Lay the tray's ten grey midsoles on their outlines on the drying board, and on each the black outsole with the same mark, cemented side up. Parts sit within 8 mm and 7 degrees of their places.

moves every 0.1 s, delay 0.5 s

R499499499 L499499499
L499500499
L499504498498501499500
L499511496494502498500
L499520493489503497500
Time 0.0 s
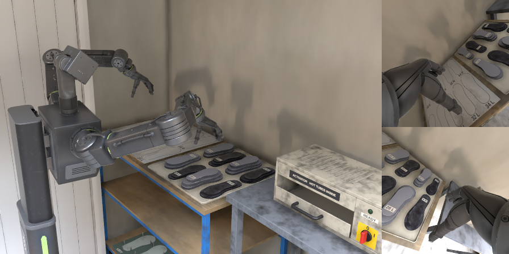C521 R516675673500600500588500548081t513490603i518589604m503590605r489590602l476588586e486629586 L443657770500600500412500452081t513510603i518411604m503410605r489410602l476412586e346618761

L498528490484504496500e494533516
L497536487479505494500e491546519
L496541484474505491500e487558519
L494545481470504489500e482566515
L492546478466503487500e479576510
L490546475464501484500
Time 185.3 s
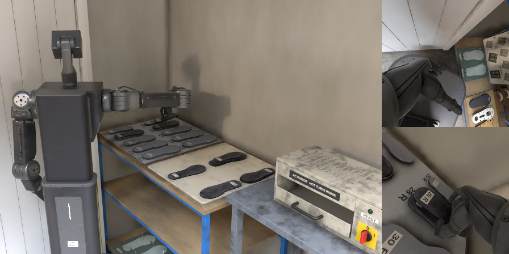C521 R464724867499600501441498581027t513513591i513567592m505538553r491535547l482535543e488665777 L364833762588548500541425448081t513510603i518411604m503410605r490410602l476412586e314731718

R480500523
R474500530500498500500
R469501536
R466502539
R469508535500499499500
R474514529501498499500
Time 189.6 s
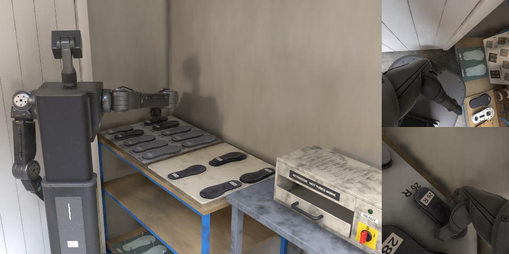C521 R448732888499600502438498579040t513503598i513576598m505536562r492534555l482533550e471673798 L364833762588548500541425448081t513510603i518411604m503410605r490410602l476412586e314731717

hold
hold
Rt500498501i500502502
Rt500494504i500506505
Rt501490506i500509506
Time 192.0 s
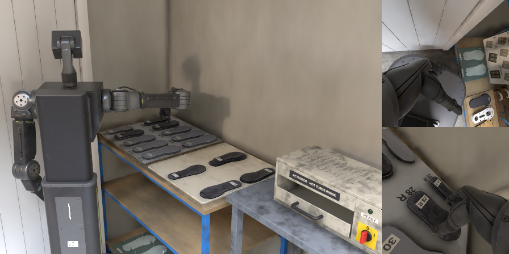C521 R465726866501600504439497580042t513501605i513575606m505536562r492534555l482533550e488667778 L364833762588548500541425448081t513510603i518411604m503410605r490410602l476412586e314731718

R543498442
R544499442501501499500e503482452
R544499442e500486454
R543499442501501498500
R543499442
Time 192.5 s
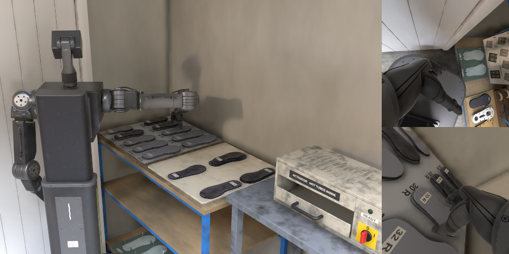C521 R482725843502600505440498580043t513501604i513577606m505536562r492534556l482533550e496661756 L364833762588548500541425448081t513510603i518411604m503410605r490410602l476412586e314731718

R543498442
R543498443500501499500
R543498443
R543499443501501498500
R542499443
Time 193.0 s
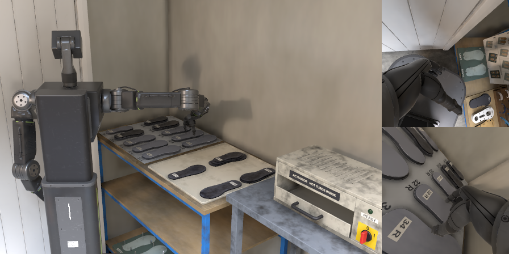C521 R500725820504600506441498581043t513501604i513577606m505536562r492534556l482533550e496654736 L364833762588548500541425448081t513510603i518411604m503410605r490410602l476412586e314731718

R542499443
R543498443500501499500
R543498443500501498500e495514483
R542498444
R538499448500501498500
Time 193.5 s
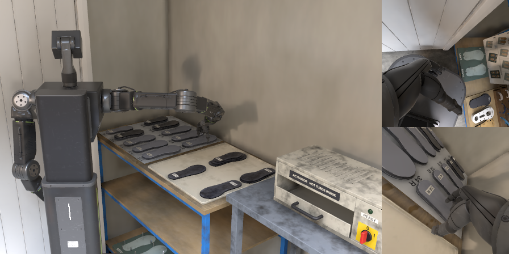C521 R517724798506600507442498581043t513501604i513577606m505536562r492534556l482533550e494651722 L364833762588548500541425448081t513510603i518411604m503410605r490410602l476412586e314731718

R533500455
R525499466500501499500
R518499476
R510499486
hold
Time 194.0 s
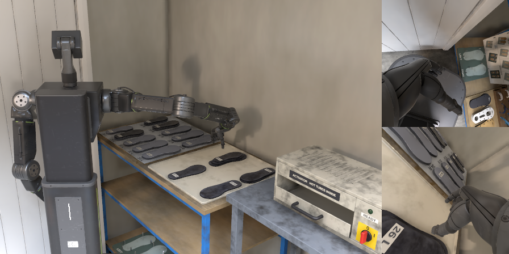C521 R535724775508599508443498582043t513501604i513577606m505536562r492534556l482533550e491655714 L364833762588548500541425448081t513510603i518411604m503410605r490410602l476412586e314731718

R501499498
hold
hold
hold
hold
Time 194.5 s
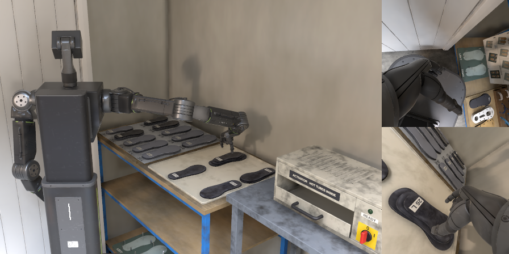C521 R544724763508599509443498582043t513501604i513577606m505536562r492534556l482533550e491658714 L364833762588548500541425448081t513510603i518411604m503410605r490410602l476412586e314731718

hold
R499499501
R499499502
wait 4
Rt500499501i500502500
Rt500495501i500506500
Rt500492500i500509499
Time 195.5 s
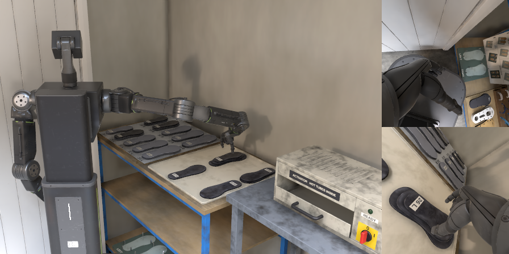C521 R544724763509599508443498582043t513501604i513577606m505536562r492534556l482533551e491658715 L364833762588548500541425448081t513510603i518411604m503410605r490410602l476412586e314731718

Rt500491498i500509498
hold
Rt500496499
hold
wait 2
R499507500t500503501i500493502
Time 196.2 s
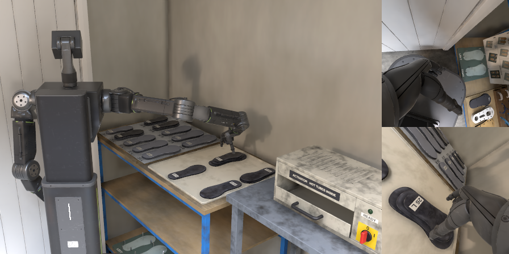C521 R544724763509599508443498582057t513492604i513587604m505536562r492534556l482533551e491658715 L364833762588548500541425448081t513510603i518411604m503410605r490410602l476412586e314731718

R498515500t500508501i500487495
R498521500500499500500t500510498i500485491
R498521500t500511492i500495494
R498515500t500507492i500498494
hold
R498502500500500499500t500502499i500498499l500500499
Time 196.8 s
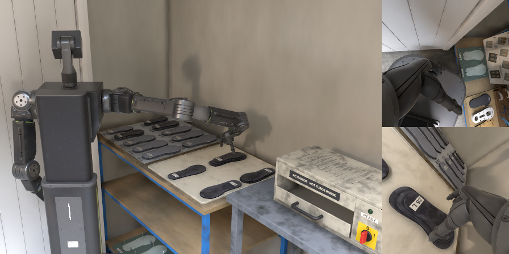C521 R544725763509599508443498582057t513491604i513585605m505536562r492534556l482533550e492658715 L364833762588548500541425448081t513510603i518411604m503410605r490410602l476412586e314731718

R499501500t500507499i500494499m500500498r500500498
R499505500t500502498i500501500m500501500r500501500
R499511500t500500498m500500501r500500501l501500500
R499513501t500498498i500503500m500500501r500500501
R499512500t500500498i500498497
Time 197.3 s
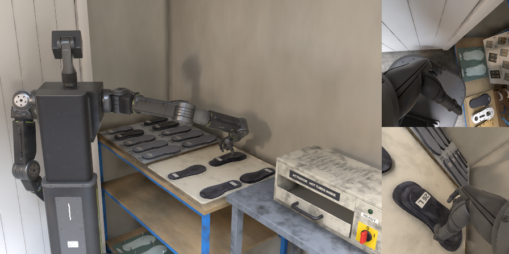C521 R544732763508599509443498582038t513504597i513572595m505536562r492534556l482533550e492662717 L364833762588548500541425448081t513510603i518411604m503410605r490410602l476412586e314731718

R499508500t500504496i500495496
R499505500
R499505501t501505498i500501500
R499504501t500501500i500499500
Rt501505500i501493499m500500498r500500498l500500499
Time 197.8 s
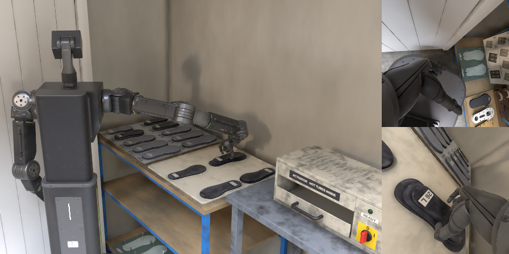C521 R544735763509599509443498582035t513507594i513572595m505537563r492534556l482533550e492664717 L364833762588548500541425448081t513510603i518411604m503410605r490410602l476412586e314731718

Rt501508500i502488497m500500497l500500498
R499503501t501510499i501488497r500500497
Rt502513498i502488497m500500497l501500498
Rr500500498l501500498
Rm500500497r500500498
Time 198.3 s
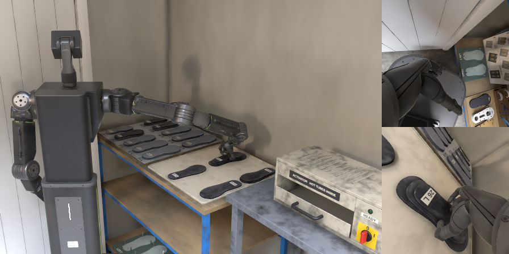C521 R544737763509599509443498582030t512511591i513570592m505537562r492534556l482533550e492665718 L364833762588548500541425448081t513510603i518411604m503410605r490410602l476412586e314731718

Rr500500498l500500498
hold
Ri501488497m500500498r500500498l500500498
R498501501
R498500501
R499499501m500500498r500501498l500501499
R499499501
R499498501
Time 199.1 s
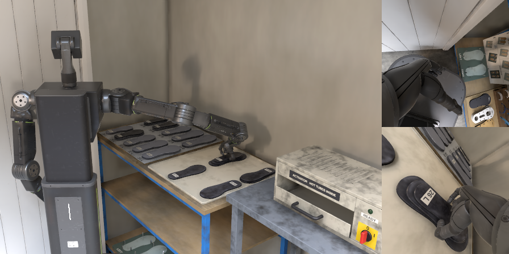C521 R544737763509599508443498582028t513512591i513567591m505537556r492534551l483533546e492665719 L364833762588548500541425448081t513510603i518411604m503410605r490410602l476412586e314731718

R498497501
R498496501
R498494500
R499492500
R499488500
R499484500
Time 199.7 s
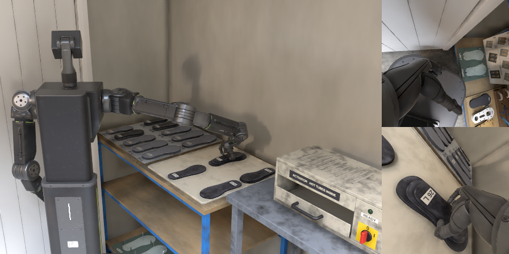C521 R544737763509599508443498582028t513512591i513567591m505537553r492534548l482534543e492665718 L364833762588548500541425448081t513510603i518411604m503410605r490410602l476412586e314731718

R496480503
R491476510
R482477522
R472483535
R463490546
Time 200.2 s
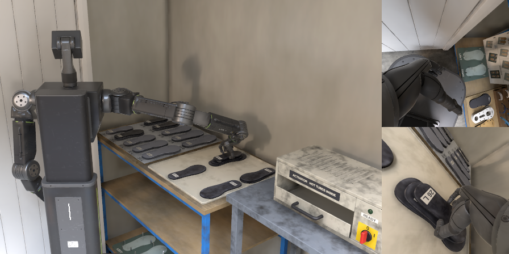C521 R544735763509599509443498582028t514512591i513567591m505537553r492534548l482534543e492664717 L364833762588548500541425448081t513510603i518411604m503410605r490410602l476412586e314731718

R457495552
R453497553t499511497i502488497m500501499r499501499l500501499
R451498553501499501500
R448498551
R446498549
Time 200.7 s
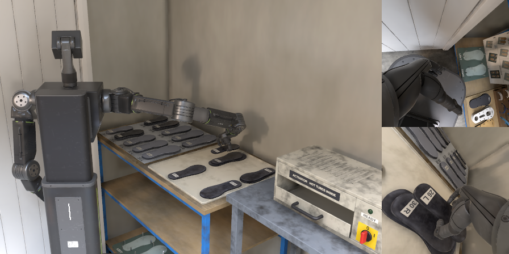C521 R541727767509599508443499582028t514512591i513567591m505537553r492534548l482534543e491659713 L364833762588548500541425448081t513510603i518411604m503410605r490410602l476412586e314731718

R444498547
R442498543
R440498541
R438498538
R436498535
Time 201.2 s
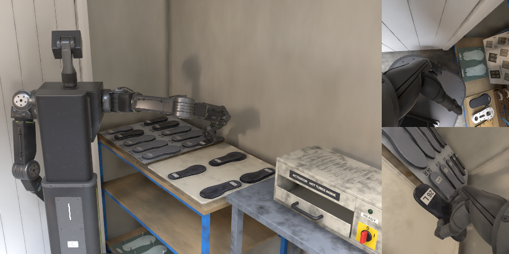C521 R522726789509599508442499582028t513512591i513567591m505538552r491535547l482535543e491655714 L364833762588548500541425448081t513510603i518411604m503410605r490410602l476412586e314731718

R435498532
R433498529
R432499526
R431498524501499500500
R430498522
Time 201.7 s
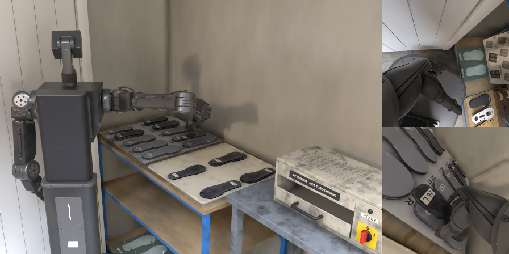C521 R500725807509599508442499582028t513512591i513567591m505538552r491535547l482535543e493652721 L364833762588548500541425448081t513510603i518411604m503410605r490410602l476412586e314731718

R430498520
R430498518
R430498517
R430498516501500501500
R429498515
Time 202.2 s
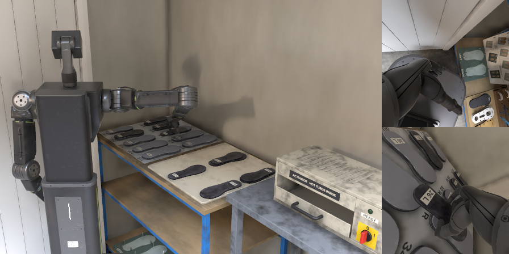C521 R474725818509599508442499581028t513512591i513567591m505538552r491535547l482535543e496650732 L364833762588548500541425448081t513510603i518411604m503410605r490410602l476412586e314731718

R429498514
R433497513
R439498511e484525552
R450498509
R462498506
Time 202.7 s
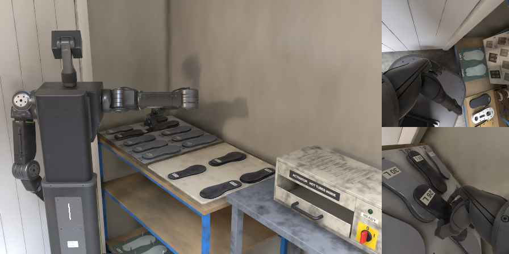C521 R446725826509599508441499581028t513512591i513567591m505538552r491535547l482535543e497657747 L364833762588548500541425448081t513510603i518411604m503410605r490410602l476412586e314731718

R475498503500499500500
R486499501
hold
R497499499
hold
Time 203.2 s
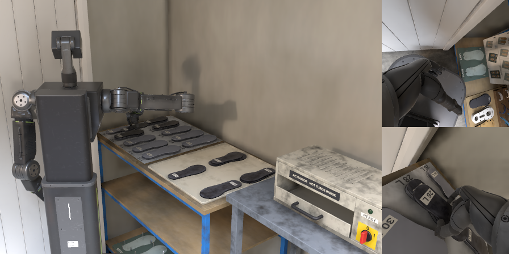C521 R421724832509599509441498581028t513512591i513567591m505538552r491535547l482535543e492668768 L364833762588548500541425448081t513510603i518411604m503410605r490410602l476412586e314731717

hold
hold
hold
hold
R499500498
hold
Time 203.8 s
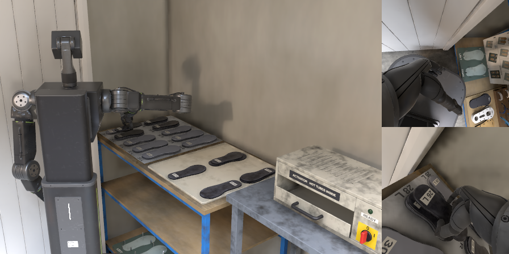C521 R414724833509599509441498580028t513512591i513567591m505538552r491535547l482535543e489670773 L364833762588548500541425448081t513510603i518411604m503410605r490410602l476412586e314731717

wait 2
R495500505
R489501513500501500500
R482502523
R476504531
R472505537501501500500
R469505540501501500500
R470507539
R473509534501502500500
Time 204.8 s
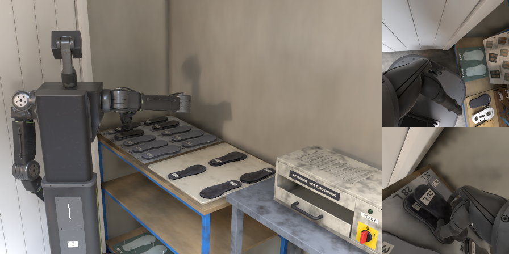C521 R413725835509599509441498581028t513512591i513567591m505538552r491535547l482535543e488671775 L364833762588548500541425448081t513510603i518411604m503410605r490410602l476412586e314731717

R481513523
R489515512
R495515504
R498513501t501508498i501490497r500501500
R499510500t500503499i500497499
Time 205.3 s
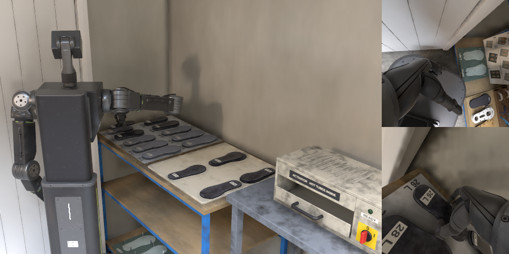C521 R402727850509599508442499581028t513513591i513567591m505538552r491535547l482535543e478677789 L364833762588548500541425448081t513510603i518411604m503410605r490410602l476412586e314731717

R500507500t500499500i500501500r500499500
Rt498499500r500499500
Rt499498501i500502501
R500499499t500497501i500503502
R499498499t500494505i500506506m500499502r500500501l500500501
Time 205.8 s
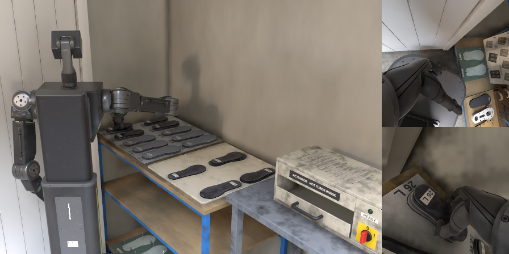C521 R398733854509599509443498582028t513512591i513567591m505538552r491536547l482535543e472681794 L364833762588548500541425448081t513510603i518411604m503410605r490410602l476412586e314731717

R499497499t501494505i500506506m500499505r500500503l500499504
R499496499t500495504m500499507r500501504l500499503
Rt500497502m500499506r500499505l501498503
R499497499m500500505r500500503l501499504
hold
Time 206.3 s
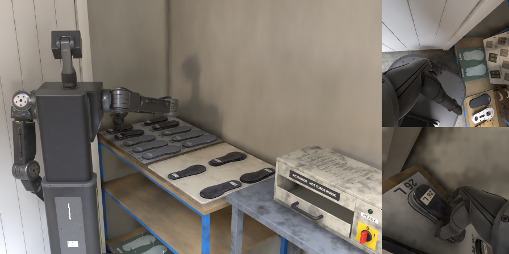C521 R399735854509599509443498582033t512509592i513571593m505538552r491535547l482535543e472682793 L364833762588548500541425448081t513510603i518411604m503410605r490410602l476412586e314731717

Rr500500502
Rl500500501
R500499499l500500501
Rr500500501
hold
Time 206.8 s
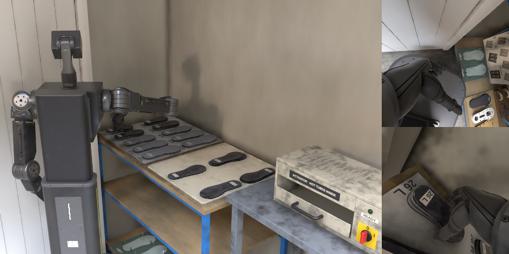C521 R398734854509599509443498582041t513503598i513576598m505536561r491535553l482533548e472682793 L364833762588548500541425448081t513510603i518411604m503410605r490410602l476412586e314731717

R499497499r500499501
R499493499
R499489499
R500485499
R502482498499500499500t500499501i500501501
R505480496
R513481492497500497500t500499501e509485496
R526487485495501495500e516482489
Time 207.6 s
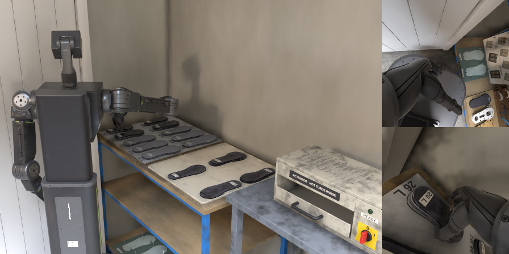C521 R398732854509599509443498582041t513503598i513576598m505536562r492534556l482533550e472681794 L364833762588548500541425448081t513510603i518411604m503410605r490410602l476412586e314731717

R540492479493501494500
R551496473491502493500
R558498469491502493500
R561499467492502493500
R562499465493501494500
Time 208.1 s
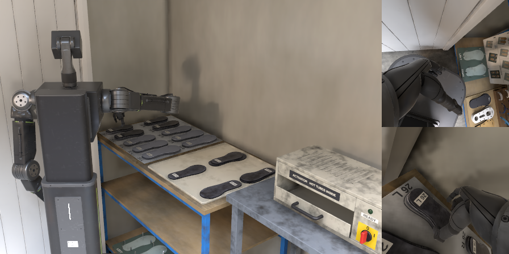C521 R401726853510599507443500582043t513502599i513577599m505536562r492533556l482533550e474678793 L364833762588548500541425448081t513510603i518411604m503410605r490410602l476412586e314731717

R563499465494501494500
R563499464495501495500
R563500464496501496500
R563500463
R563499463498500497500
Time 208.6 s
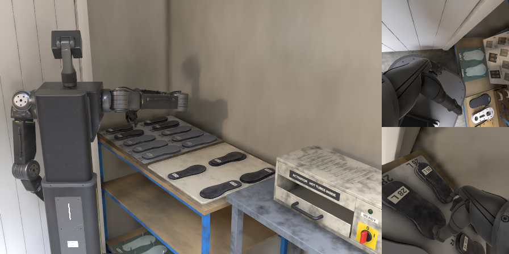C521 R420724843518598498445512583043t513502599i513577599m505536562r492533556l482533550e485671781 L364833762588548500541425448081t513510603i518411604m503410605r490410602l476412586e314731718

R562499462
R562499462
R561499461500500498500e499474440
R561499461
R560499461501501498500
